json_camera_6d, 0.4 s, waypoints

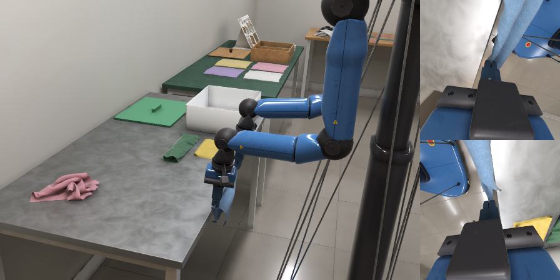R 108 89 1744, -15 91 38, -95 -25 21, 2. L 20 198 1472, -14 89 44, 98 18 -5, 2. Base. Camera 1612, 4 -92 -38
{"right": {"position": [0.108, 0.089, 1.744], "rotation": [-0.285, 0.324, -0.902, -0.946, -0.246, 0.210], "gripper": 0.002}, "left": {"position": [0.020, 0.198, 1.472], "rotation": [0.122, -0.422, 0.898, 0.983, 0.178, -0.050], "gripper": 0.002}, "base": [0.000, 0.000, 0.000]}

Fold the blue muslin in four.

{"right": {"position": [0.068, 0.084, 1.753], "rotation": [-0.286, 0.317, -0.904, -0.940, -0.278, 0.199], "gripper": 0.006}, "left": {"position": [-0.020, 0.193, 1.481], "rotation": [0.124, -0.436, 0.891, 0.977, 0.209, -0.034], "gripper": 0.000}, "base": [0.000, 0.000, 0.000]}
